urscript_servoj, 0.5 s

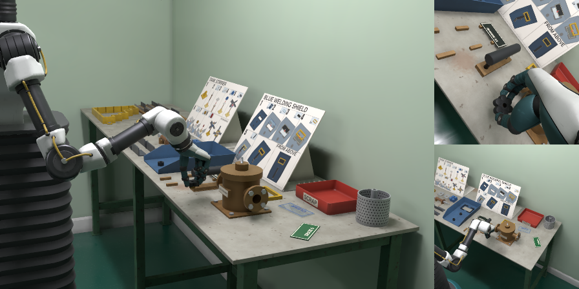R joints 14 23 105 36 -80 -16, 495 -300 66, 0 0 -100, 91 41 0, 29, tips 15 24 124, 24 68 126, 6 68 125, -10 42 56, -22 42 51. Torso joints 365. Base. Camera -63 -1776 577, 38 89 -24, 92 -39 2
servoj([0.2381, 0.4099, 1.8323, 0.6324, -1.4025, -0.2822])
rq_move(177)
set_thumb([0.015, 0.024, 0.124])
set_index([0.024, 0.068, 0.126])
set_middle([0.006, 0.068, 0.125])
set_ring([-0.010, 0.042, 0.056])
set_little([-0.022, 0.042, 0.051])
set_torso([0.365])
set_base([0.000, 0.000, 0.0000])

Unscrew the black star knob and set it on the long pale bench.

servoj([0.2040, 0.3642, 1.7399, 0.6004, -1.3002, -0.3528])
rq_move(216)
set_thumb([0.018, 0.059, 0.111])
set_index([0.021, 0.047, 0.118])
set_middle([0.005, 0.049, 0.117])
set_little([-0.022, 0.042, 0.050])
set_base([0.000, 0.000, 0.0002])
